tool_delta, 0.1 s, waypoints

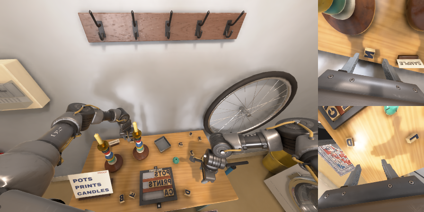R 251 705 217, 0 100 0, 16 0 99, 60. L -235 772 502, -1 99 10, -99 0 -14, 68. Base. Camera 827, 0 65 76, 100 0 0

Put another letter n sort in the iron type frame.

R501500500500499499500 L500500502500500502500 B500500500
